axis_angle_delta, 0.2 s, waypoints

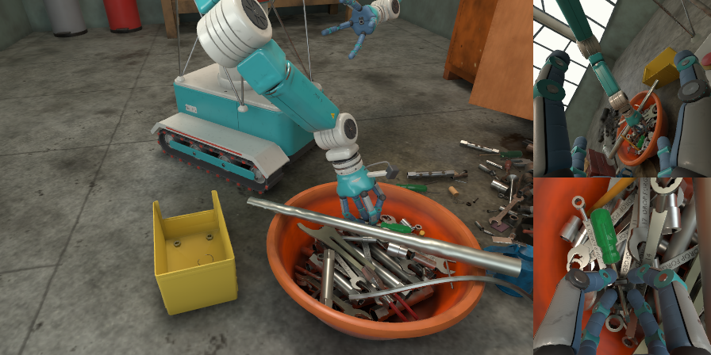R 549 -250 103, 43 4 -90, -58 -75 -31, 21, tips 0 -17 123, 17 0 123, 0 17 123, -17 0 123. L 299 90 413, -8 -99 -7, -96 10 -25, 126, tips 0 73 123, 73 0 123, 0 -73 123, -73 0 123. Camera 758 -880 646, -51 65 -56, 80 60 -3

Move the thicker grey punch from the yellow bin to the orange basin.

right position: -0.2 -0.2 2.0; gripper: 3.3; thumb: 0.0 -0.6 0.0; index: 0.6 0.0 0.0; middle: 0.0 0.6 0.0; ring: -0.6 0.0 0.0
left position: 0.0 0.0 0.0
